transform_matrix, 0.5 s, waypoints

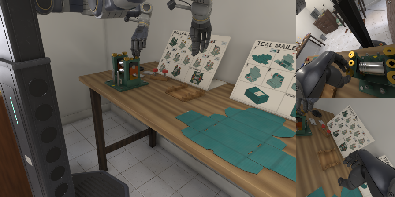R 375 -375 246, 0 0 -100, 94 35 0, 44, tips 15 17 124, 22 76 126, 4 76 126, -13 76 121, -27 78 109. L 442 -26 178, 0 -1 -100, 95 33 0, 16, tips 13 -31 124, 23 -64 126, 6 -60 125, -10 -41 59, -22 -40 54. Base. Camera -405 -717 411, 74 54 -41, 59 -81 0
right matrix: -0.349 0.937 0.001 0.375 0.937 0.349 -0.001 -0.375 -0.001 0.001 -1.000 0.246; gripper: 0.044; thumb: 0.015 0.017 0.124; index: 0.022 0.076 0.126; middle: 0.004 0.076 0.126; ring: -0.013 0.076 0.121; little: -0.027 0.078 0.109
left matrix: -0.327 0.945 0.000 0.442 0.945 0.327 -0.006 -0.026 -0.006 -0.002 -1.000 0.178; gripper: 0.016; thumb: 0.013 -0.031 0.124; index: 0.023 -0.064 0.126; middle: 0.006 -0.060 0.125; ring: -0.010 -0.041 0.059; little: -0.022 -0.040 0.054
base: 0.000 0.000 0.000

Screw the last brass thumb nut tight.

right matrix: -0.355 0.935 -0.001 0.375 0.935 0.355 0.000 -0.374 0.001 0.000 -1.000 0.247; index: 0.021 0.077 0.126
left matrix: 0.081 0.997 -0.004 0.440 0.997 -0.081 0.000 -0.023 0.000 -0.004 -1.000 0.176; gripper: 0.001; thumb: 0.014 -0.036 0.123; index: 0.023 -0.059 0.124; middle: 0.006 -0.058 0.124; ring: -0.010 -0.041 0.060
